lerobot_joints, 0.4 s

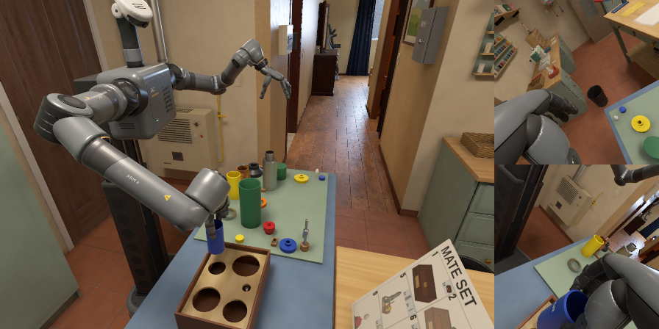R joints 36 98 -68 78 -35 80 56, 417 -455 181, -1 3 -100, -13 99 4, 40, tips 17 17 124, 26 74 125, 6 74 124, -13 41 58. L joints 42 60 -21 125 53 -96 51, 567 215 376, 0 0 -100, -100 0 0, 96, tips 17 13 122, 29 -106 123, 6 -107 125, -18 -107 121. Torso joints 801. Base. Camera 589 -1009 663, -12 88 -46, 99 11 -4
{"right_j1.pos": 36.3, "right_j2.pos": 97.8, "right_j3.pos": -68.1, "right_j4.pos": 78.2, "right_j5.pos": -35.2, "right_j6.pos": 79.7, "right_j7.pos": 55.8, "right_grip.pos": 42, "right_thumb_x.pos": 17.0, "right_thumb_y.pos": 17.3, "right_thumb_z.pos": 123.6, "right_index_x.pos": 26.0, "right_index_y.pos": 73.7, "right_index_z.pos": 124.8, "right_middle_x.pos": 5.6, "right_middle_y.pos": 73.6, "right_middle_z.pos": 124.4, "right_ring_x.pos": -13.4, "right_ring_y.pos": 41.3, "right_ring_z.pos": 57.7, "left_j1.pos": 41.8, "left_j2.pos": 59.8, "left_j3.pos": -21.2, "left_j4.pos": 124.5, "left_j5.pos": 53.3, "left_j6.pos": -96.4, "left_j7.pos": 51.3, "left_grip.pos": 100, "left_thumb_x.pos": 16.9, "left_thumb_y.pos": 12.7, "left_thumb_z.pos": 122.0, "left_index_x.pos": 29.1, "left_index_y.pos": -106.0, "left_index_z.pos": 123.5, "left_middle_x.pos": 5.6, "left_middle_y.pos": -106.9, "left_middle_z.pos": 124.6, "left_ring_x.pos": -18.0, "left_ring_y.pos": -107.0, "left_ring_z.pos": 121.0, "t1.pos": 801.0, "forward.pos": 0.0, "left.pos": 0.0, "turn_left.pos": 0.0}

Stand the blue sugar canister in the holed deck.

{"right_j1.pos": 35.7, "right_j2.pos": 92.4, "right_j3.pos": -69.2, "right_j4.pos": 69.2, "right_j5.pos": -37.6, "right_j6.pos": 82.8, "right_j7.pos": 49.6, "right_grip.pos": 26, "right_thumb_x.pos": 19.1, "right_thumb_y.pos": 43.3, "right_thumb_z.pos": 117.6, "right_index_x.pos": 25.0, "right_index_y.pos": 60.0, "right_index_z.pos": 121.8, "right_middle_x.pos": 5.6, "right_middle_y.pos": 61.6, "right_middle_z.pos": 120.4, "right_ring_x.pos": -13.5, "right_ring_y.pos": 43.0, "right_ring_z.pos": 56.0, "left_j1.pos": 41.7, "left_j2.pos": 59.9, "left_j3.pos": -21.1, "left_j4.pos": 124.6, "left_j5.pos": 53.3, "left_j6.pos": -96.5, "left_j7.pos": 51.3, "left_grip.pos": 100, "left_thumb_x.pos": 16.9, "left_thumb_y.pos": 12.7, "left_thumb_z.pos": 122.0, "left_index_x.pos": 29.1, "left_index_y.pos": -106.0, "left_index_z.pos": 123.5, "left_middle_x.pos": 5.6, "left_middle_y.pos": -106.9, "left_middle_z.pos": 124.6, "left_ring_x.pos": -18.0, "left_ring_y.pos": -107.0, "left_ring_z.pos": 121.0, "t1.pos": 801.1, "forward.pos": 0.0, "left.pos": 0.0, "turn_left.pos": 0.0}
